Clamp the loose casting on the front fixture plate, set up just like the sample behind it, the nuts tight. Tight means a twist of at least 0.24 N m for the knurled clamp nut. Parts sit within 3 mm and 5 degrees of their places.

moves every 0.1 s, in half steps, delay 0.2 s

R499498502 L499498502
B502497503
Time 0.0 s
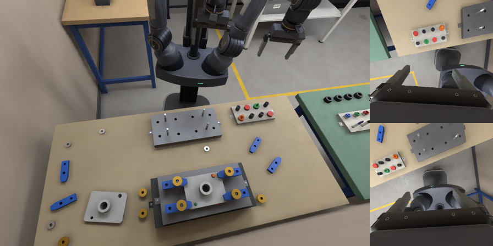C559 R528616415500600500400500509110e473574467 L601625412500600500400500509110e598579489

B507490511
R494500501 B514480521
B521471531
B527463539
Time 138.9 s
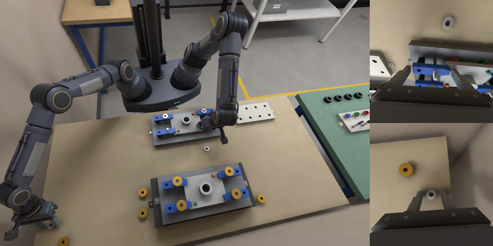C559 R380702252507593464402500481046e394622345 L538687360493593537402500481106e544589404

R500498503499500502472
hold
hold
hold
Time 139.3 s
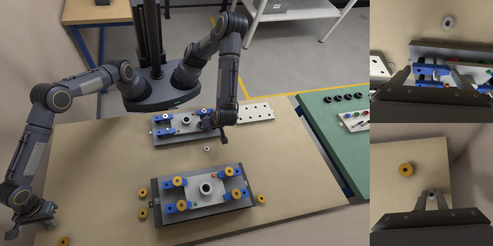C559 R380702252507593463402500481024e394622346 L538687360493593537402500481106e544589404

R506480508 L500480500
R517464517 L501464493497502500460
R539458537500498500500 L500464469487508500460
R560464557500496500500 L497478443476516498460
R572468567500494500500 L494492428471520497460
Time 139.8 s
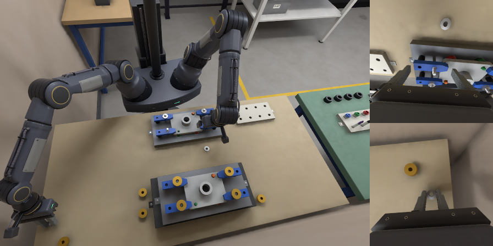C559 R383698254507593463402500481024e395618347 L538683358493594535402500482105e544588405

R575474569501494498500 L494506425470520496462
R577478571501494498500 L495524431470522499500
R578480572500494500500 L497540441470520499500
R580480573502494501500 L499552460476514501500
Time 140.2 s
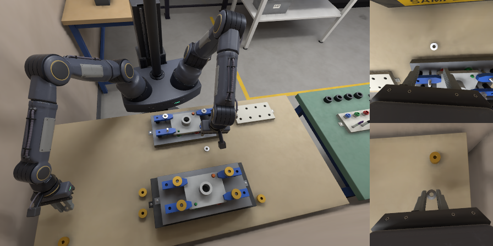C559 R396692266508593463403500477024e398602357 L537681344499598518400500494061e542588404

R578480572 L499556479484510500500
R578480569501494498500 L501548493
R577482571501494498500 L500534500497502500500
R577480571500494500500 L500516503
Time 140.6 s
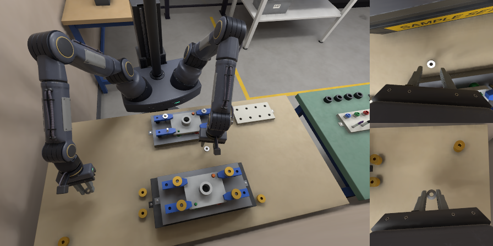C559 R416688283510593464404500473024e404591368 L536693334500600501400500507046e542591400

R578480572500494500500
R577480571500494500500
R577482571500494500500
R578482572
